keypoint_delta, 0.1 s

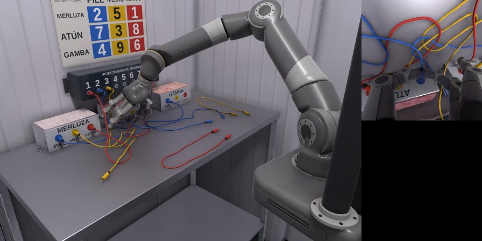R -226 431 1053, -47 87 12, -67 -26 -70, 3, tips 0 -15 159, 30 95 177, 0 12 162, -30 94 176. Base. Camera 475, -1 39 92, 100 2 0

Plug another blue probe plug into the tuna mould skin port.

R499500498497499498503502505t500517488i500500500m500472480r500500500 B500500500
